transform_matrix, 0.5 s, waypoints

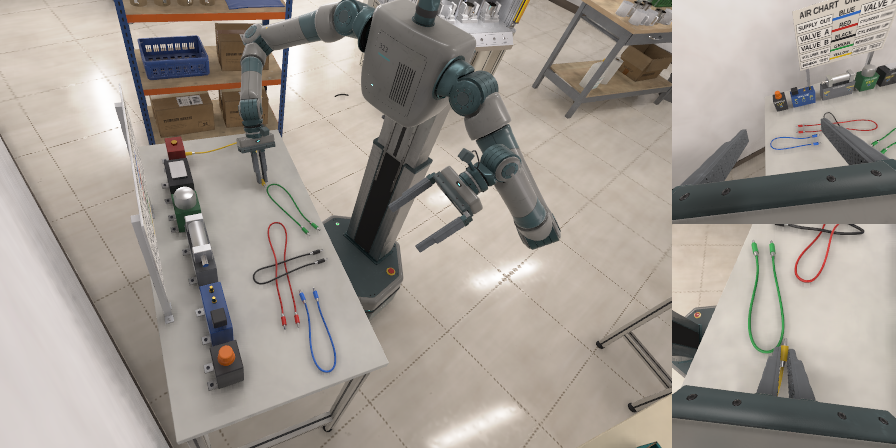R 436 -237 38, 14 45 -88, 96 -29 0, 13. L 496 384 427, 76 -27 -60, -40 -91 -11, 128. Base. Camera 1140 616 1153, -53 -36 -76, -70 69 16
right matrix: 0.251 0.958 0.136 0.436 0.845 -0.285 0.452 -0.237 0.472 0.001 -0.882 0.038; gripper: 0.013
left matrix: 0.515 -0.404 0.756 0.496 -0.322 -0.909 -0.266 0.384 0.794 -0.106 -0.598 0.427; gripper: 0.128
base: 0.000 0.000 0.000

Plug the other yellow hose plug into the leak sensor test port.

right matrix: 0.553 0.778 0.298 0.454 0.685 -0.628 0.371 -0.258 0.475 -0.001 -0.880 0.090; gripper: 0.006
left matrix: 0.515 -0.404 0.756 0.495 -0.321 -0.909 -0.267 0.384 0.795 -0.105 -0.597 0.427
